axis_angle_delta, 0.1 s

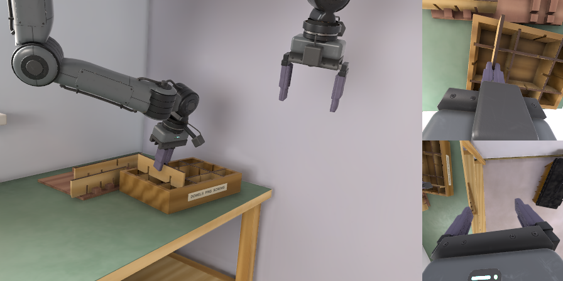R 520 -37 336, 12 19 -97, 56 -82 -9, 94. L 389 370 90, -10 33 -94, 96 28 0, 5. Base. Camera -81 -644 420, 52 83 -22, 86 -51 8

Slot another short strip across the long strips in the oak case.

right position: 0.0 0.0 0.0
left position: 0.0 0.0 -1.7; rotation: -0.92 -0.39 -0.07 0.9; gripper: 0.0
base: 0.0 0.0 0.0
